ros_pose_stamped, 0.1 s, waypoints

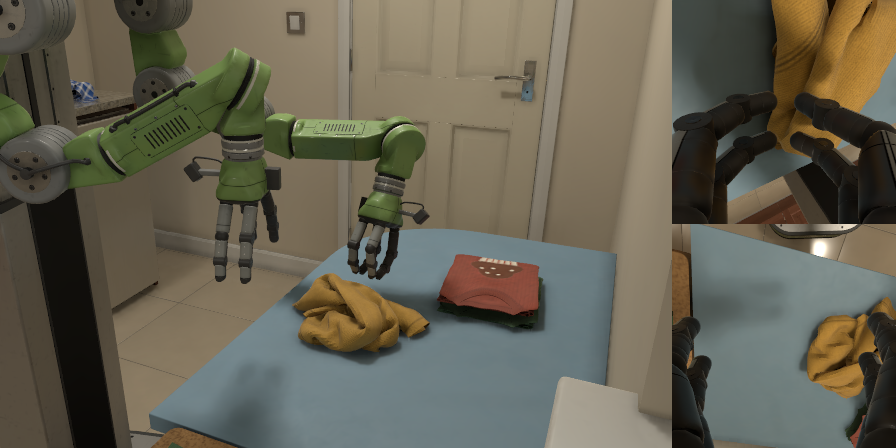R 360 -147 200, 0 0 -100, 0 100 0, 126, tips 18 -74 147, 18 74 147, -18 74 147, -18 -74 147. L 513 82 74, -18 -38 -91, -36 -84 42, 12, tips 18 15 144, 18 -13 143, -18 -13 143, -18 13 143. Base. Camera 639 -957 574, -17 92 -36, 98 18 0
right_pose: {position: {x: 0.3596, y: -0.1465, z: 0.1997}, orientation: {x: 0.000, y: -1.000, z: 0.000, w: 0.000}}
right_gripper: {position: 0.1261}
right_thumb: {thumb_x: 0.0184, thumb_y: -0.0738, thumb_z: 0.1467}
right_index: {index_x: 0.0184, index_y: 0.0736, index_z: 0.1467}
right_middle: {middle_x: -0.0184, middle_y: 0.0736, middle_z: 0.1467}
right_ring: {ring_x: -0.0184, ring_y: -0.0736, ring_z: 0.1467}
left_pose: {position: {x: 0.5134, y: 0.0822, z: 0.0737}, orientation: {x: 0.957, y: -0.197, z: -0.052, w: 0.209}}
left_gripper: {position: 0.0123}
left_thumb: {thumb_x: 0.0184, thumb_y: 0.0151, thumb_z: 0.1438}
left_index: {index_x: 0.0184, index_y: -0.0132, index_z: 0.1434}
left_middle: {middle_x: -0.0184, middle_y: -0.0132, middle_z: 0.1434}
left_ring: {ring_x: -0.0184, ring_y: 0.0133, ring_z: 0.1434}
base: {forward: 0.0000, left: 0.0000, turn_left: 0.000}

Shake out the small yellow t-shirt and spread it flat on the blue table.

right_pose: {position: {x: 0.3596, y: -0.1468, z: 0.1995}, orientation: {x: 0.000, y: -1.000, z: 0.000, w: 0.000}}
left_pose: {position: {x: 0.5251, y: 0.0806, z: 0.0597}, orientation: {x: 0.930, y: -0.220, z: -0.070, w: 0.285}}
left_gripper: {position: 0.0252}
left_thumb: {thumb_x: 0.0184, thumb_y: 0.0208, thumb_z: 0.1470}
left_index: {index_x: 0.0184, index_y: -0.0206, index_z: 0.1467}
left_middle: {middle_x: -0.0184, middle_y: -0.0206, middle_z: 0.1467}
left_ring: {ring_x: -0.0184, ring_y: 0.0206, ring_z: 0.1467}
